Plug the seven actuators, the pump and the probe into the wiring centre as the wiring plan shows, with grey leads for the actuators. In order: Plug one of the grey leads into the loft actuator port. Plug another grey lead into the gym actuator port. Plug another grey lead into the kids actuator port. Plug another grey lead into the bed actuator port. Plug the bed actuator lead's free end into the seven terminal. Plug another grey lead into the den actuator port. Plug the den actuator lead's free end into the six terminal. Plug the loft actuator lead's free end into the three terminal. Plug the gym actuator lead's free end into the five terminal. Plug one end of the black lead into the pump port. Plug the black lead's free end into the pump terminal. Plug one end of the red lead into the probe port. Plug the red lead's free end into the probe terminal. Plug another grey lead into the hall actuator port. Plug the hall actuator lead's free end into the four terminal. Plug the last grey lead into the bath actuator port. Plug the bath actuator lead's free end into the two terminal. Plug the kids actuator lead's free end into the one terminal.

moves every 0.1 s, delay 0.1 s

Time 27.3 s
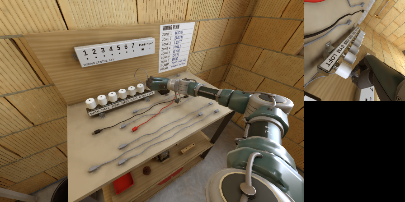C541 R498593406450510586414500450000t509541622i515563626m507545563r490543556l478542551e592567316 E467541

R504512504
hold
hold
R501506501t505512496i503483495
R500501499t501500500i500499500
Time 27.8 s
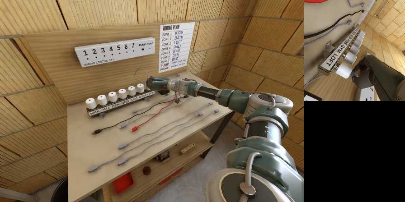C541 R498593406450510586414500450000t509541622i515563626m507545563r490543556l478542551e592567316 E467541

R499500499t500499500i500501500
R499499499t500498500i500501500
R498493498t500498500i500501499
R498486497t500497500i500501499
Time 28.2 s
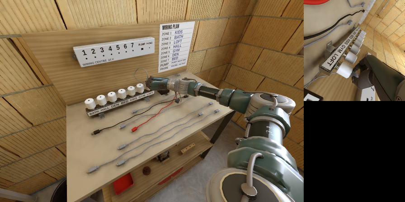C541 R498593405451512586413501451001t509539622i515566626m507545562r490543556l478542551e592566314 E467541

R498482497t500497500i500503499
R498484497i500502500
R498491498t502496500i500499500m500499503r500499502l500499501
R499496499t504495501i500497500m500499506r500497503l501498505
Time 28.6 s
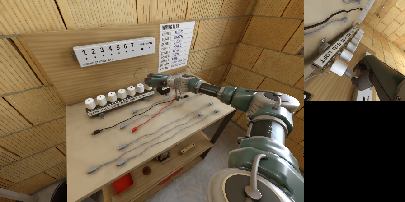C541 R497587404451512586413501451006t509536622i515568625m507545563r490543556l478542551e593564314 E467541

Rt505495502r500498506l500499503
Rt504496502m500500504r500499504l501498505
Rt503500501i500497500m500500507r500500507l501499505
R499498500t502504500i501495500
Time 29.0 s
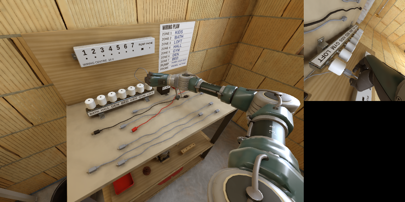C541 R497587404451512586413501451009t514530624i515565625m507543570r490540563l478539557e593564314 E467541

R498498502i501495500
R498498502t500504500i500495500
Rt500503500i500495500
Rt500503500i500495500
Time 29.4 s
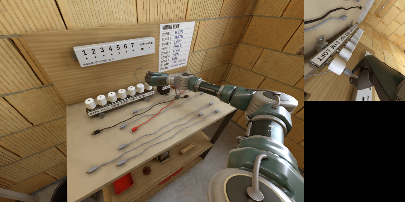C541 R497587405451512586413501451001t515535624i516559626m507543574r490540566l479539559e592564314 E467541

Rt500503500i501494500
R501502499t500503500i501494500
R501504499t500503501
R502506499t501502499i501495498
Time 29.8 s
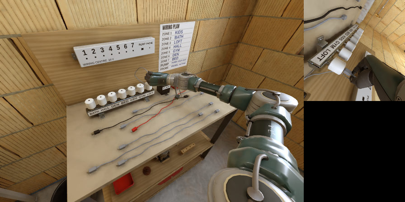C541 R497587406451512586413501451000t515537624i516556627m507543574r490540566l479539559e592565314 E467541

R503508500t501510497i502486496m500500498r500500498l500500499
R503512501t502517493i504479492m500500497r500500497l500500497
R503515501t502519493i504477491m500500497l501500497
R503516502m500500497r500500497
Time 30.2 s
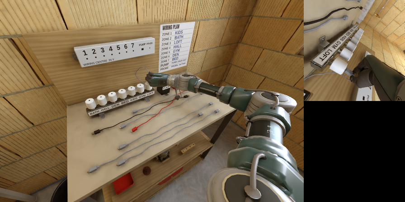C541 R498588407450510586413500450000t514538624i516554626m507543572r490540564l479539557e592566316 E467541

Rm500500497r500500497l501501498
Rm500500497l500500498
Rt503516494m500500497r500500497l500500498
Rm500500497l500500498
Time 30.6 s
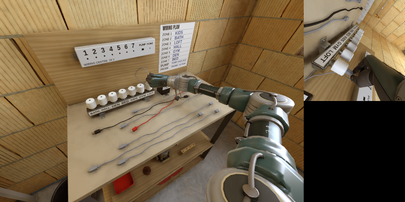C541 R498589407450510586413500450000t513541624i516557627m507544568r490540561l479540555e592566316 E467541

Rm500500497r500501497l500501498
R503511501
R504512501m500500497r500501498l500501498
R505512501
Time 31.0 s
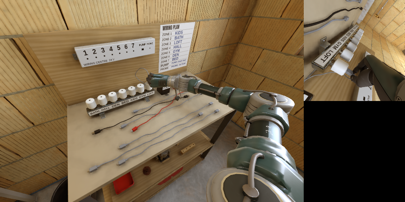C541 R498589407450510586413500450000t513541624i516557627m507544565r490541558l479541552e592566316 E467541

hold
R504512501m500501499r500501499l500501499
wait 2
R502506500t503513495i504478492m500501501
R500501499t502503498i502489496m500500502r499500503l501499503
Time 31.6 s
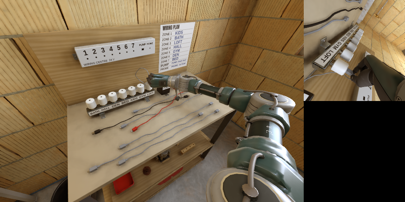C541 R498589407450510586413500450000t513542623i516558627m507545563r490542556l478542551e593566316 E467541

R500500499t502490500i500506499m500499507r500499504l501497505
Rt501485501i499510499m500497508r500498508l501498507
R501501498t500484501i499511498m500499508r500499506
Rt500491501i500508498l500500504
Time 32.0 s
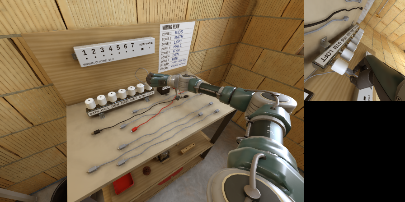C541 R498589406451512586413500451007t515531624i515564626m507543570r490540563l479539557e593565314 E467541

Rt500497500i500505498r500500502
Ri500501500m499501502
Rt500501500i500498501r500500501
hold
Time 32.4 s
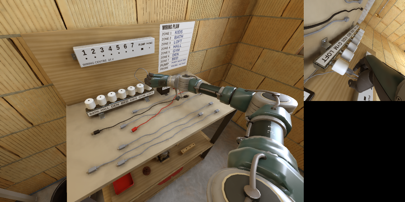C541 R498589405451512586413501451016t515526624i515570624m506544574r490540566l479539560e593565314 E467541

R499499499
hold
hold
R499499498
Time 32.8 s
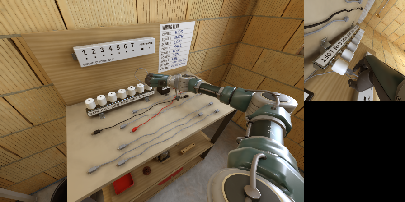C541 R498589405451512586413501451014t515526624i515568625m506544574r490540566l479539560e592565314 E467541

hold
hold
R506493487t500494500i500506500
R511487475501499500500t500488500i500511500
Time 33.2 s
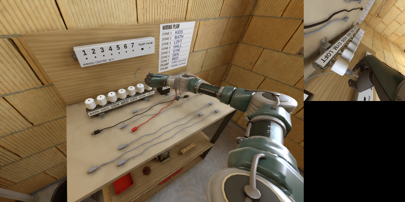C541 R498588404451512586413501451016t515526624i515569625m506544575r490540566l479539560e594564313 E467541

R508486462504497499500t500483500i500516500
R498490457506495499500t500486500i499513500
R481491464501498501500i500508500
R468490477494503503500
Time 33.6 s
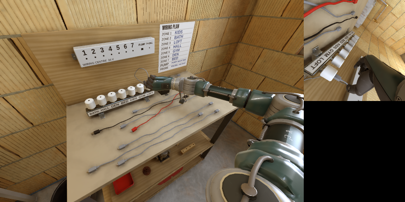C541 R497583389448508585415503448041t515509625i515585625m506544575r490540566l479539560e600561306 E467541

R465489489489507504500i500501500
R470488497487509504500
R478488501487508504500
R483487502490507504500
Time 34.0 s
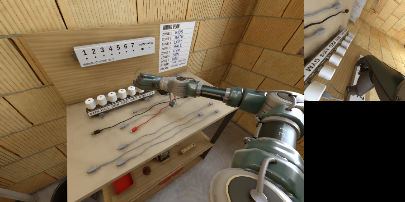C541 R486580387457521588410490458043t515507624i515586625m506544575r490540566l479539560e596560311 E467541

R486489502491506504500
R484490502489507503500
R481489504487509504500e482470514
R480489505486510504500e480469514
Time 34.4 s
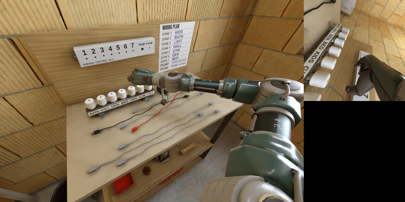C541 R478576389466534588407477473043t515507624i515586625m506544575r490540566l479539560e590550317 E467541

R480492505485510504500
R482494504485511504500
R482495504485511505500
R483496503485511505500e478487511
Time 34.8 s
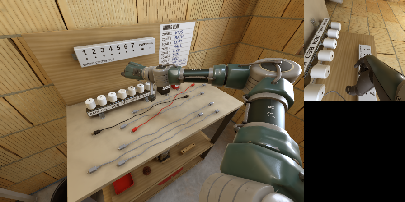C541 R471575392476552582406467493043t515507624i515586625m506544575r490540566l479539560e580540322 E467541

R483498503485511504500e479489510
R484500504485510504500e478491510
R484501504485510505500e479495510
R485503503485511505500e480496509
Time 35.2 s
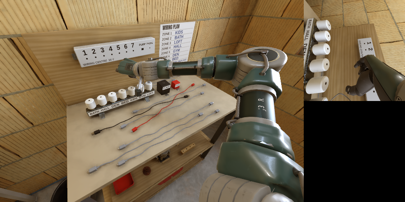C541 R466575393483566573408463513043t515507624i515586625m506544575r490540566l479539560e571536326 E467541

R486504503485511505500
R487504503486511504500
R487505503486510504500
R488507503485510505500
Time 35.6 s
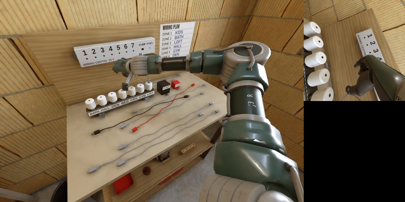C541 R460578395489579560414462535043t515507624i515586625m506544575r490540566l479539560e562533329 E467541

R489508504485511505500
R488508503485511505500
R488508503485511504500
R489507504485511504500
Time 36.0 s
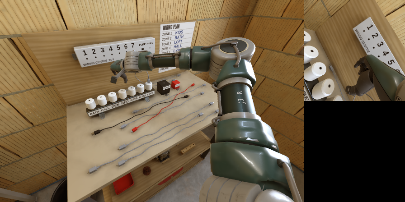C541 R456582396491590542424467556043t515507624i515586625m506544575r490540566l479539560e554532331 E467541

R489508504485511505500e479499504
R489508504486510505500e479500504
R489508503486510504500
R489508503485511504500
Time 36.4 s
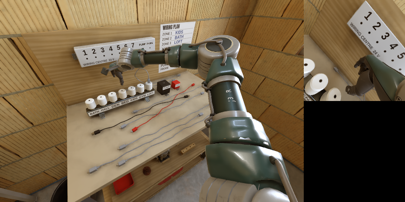C541 R451586398490597523436476573043t515507624i515586625m506544575r490540566l479539560e545532333 E467541

R489509503485511504500
R489511504486510505500
R488516505486510505500
R490525506488509504500
